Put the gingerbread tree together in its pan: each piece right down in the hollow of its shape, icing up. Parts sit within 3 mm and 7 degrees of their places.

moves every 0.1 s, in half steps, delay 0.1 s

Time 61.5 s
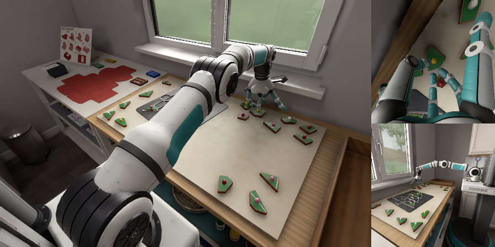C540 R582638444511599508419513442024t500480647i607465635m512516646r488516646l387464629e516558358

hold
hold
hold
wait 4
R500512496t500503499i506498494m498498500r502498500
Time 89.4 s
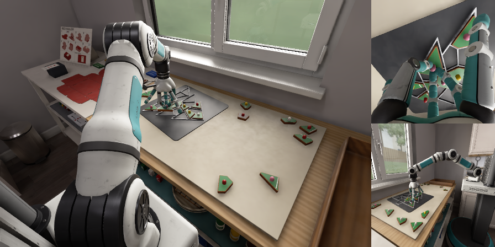C540 R467639456496600493550508586010t500485646i605466636m507510647r493510647l398467638e467537366

R501498497
hold
hold
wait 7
R501502497504496498500
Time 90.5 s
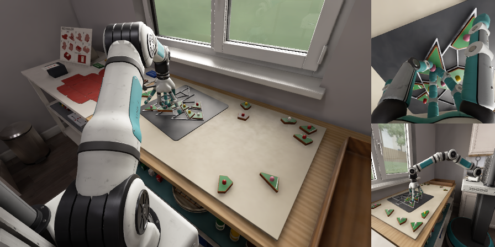C540 R467639456496600493550508586010t500485646i605465636m507510647r493510647l398467638e467537366

R501508497506494495500
R498512496
R498512496
R501510497t500502499i502500499m497497498r503497498
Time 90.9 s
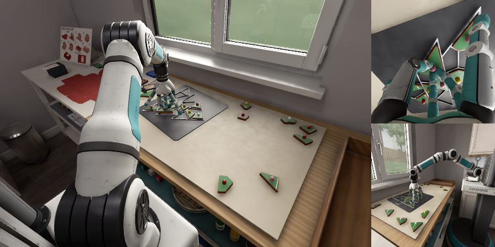C540 R467641456499600495548505588010t500485646i605465636m507510647r493510647l398467638e466536366

R501508497
R501506497
R501506497
R501504497
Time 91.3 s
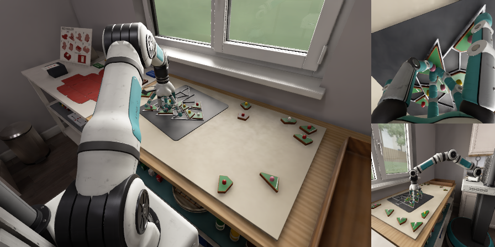C540 R467644456499600495548505588010t500485646i606466635m507510646r493510647l398467638e466537367

R501502497
hold
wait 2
Rt500501499m499499499r502499499
R499496498t500501500m500499500r501500500
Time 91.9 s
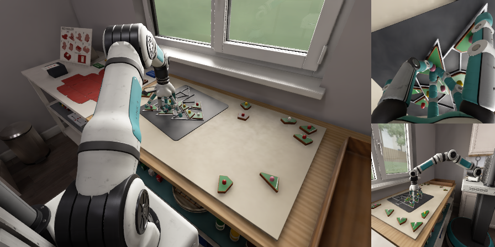C540 R467645456499600495548505588010t500485646i606465635m507510646r493509647l398467638e466538367

Rt500499500m500501500r500501500
Rm500501500r499501500
Rt500499500m500501500r499501500
R501496497t500498500m501501500r499501500
R501494497t500495500m503504500r497504500l499500500
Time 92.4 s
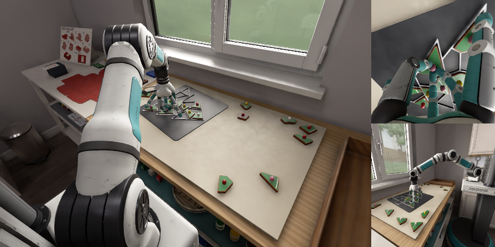C540 R467644457499600495548505588013t500483647i606465635m508511647r492511647l398467638e466538367

R501490497t500496500i503499497m504505500r496505500l494498496
R501484497t500498500i505498496r497505500l492497494
R501478497i505498495l492497494
R506476495500502500500t500501500i504499496
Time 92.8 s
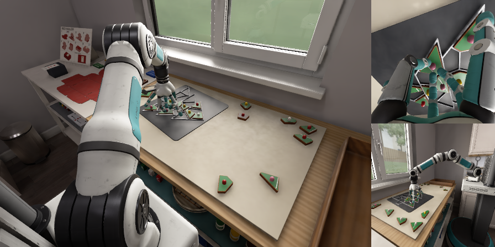C540 R467642457499600495548505588023t500479647i609464632m511515647r489515647l392465633e466536366

R515474490500506500500l497499497
R539476480500516500500
R566478470500526500500l497499497
R591482462500536500500
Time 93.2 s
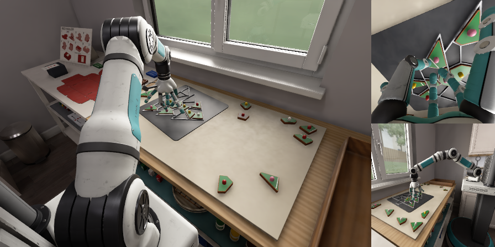C540 R471638455498600495553505585024t500480647i612464629m512516647r488516647l390464632e468533364

R605486455500544500500
R612490451501548502500
R614492450501548502500
R614496450500548500500
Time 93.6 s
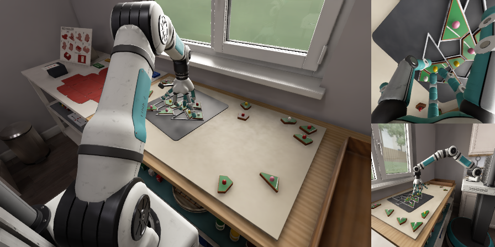C540 R493635446496600497576505564024t500480647i612464629m512516647r488516647l389464631e478526358

R612498451499546498500
R612498451500546500500
R614498450500546500500
R614498450500548500500
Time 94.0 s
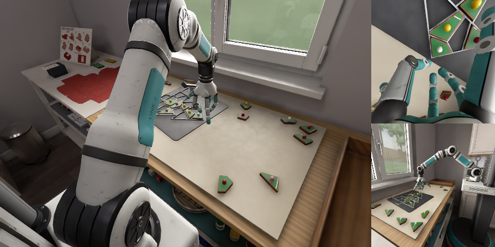C540 R521635434495600499596506529024t500480647i612464629m512516647r488516647l389464631e492523351

R612498451500548500500
R614498450500546500500
R614498450500546500500
R612498451500548500500
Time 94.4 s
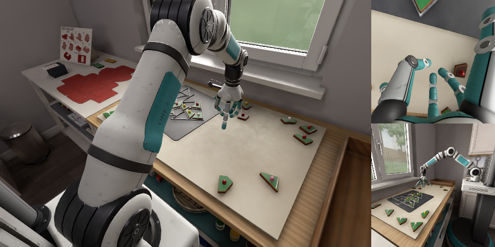C540 R543635425494600500600506497024t500480647i612464629m512516647r488516647l389464631e501524348

R612498451500548500500
R612498451500546500500
R614500450500546500500
R615498452500546500500
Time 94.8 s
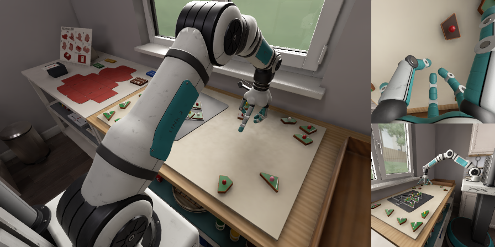C540 R571635413493600503590507458024t500480646i612464629m512516647r488516647l389464631e515530342

R612498451500548500500
R610500452502546499500
R608500453502544499500
R599502456500542500500
